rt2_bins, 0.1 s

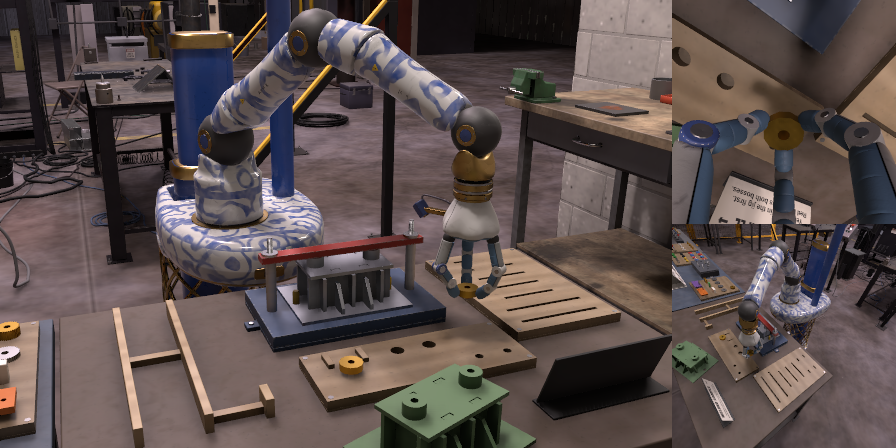R 557 277 918, 1 0 -100, -4 100 0, 30, tips 0 -23 147, 19 12 147, -20 11 146. Base. Camera 1465 -283 1388, -89 33 -33, 35 94 0

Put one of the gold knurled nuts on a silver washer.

0 113 126 138 128 128 136 229 128 128 128 128 128 128 129 128 128 128 128 128
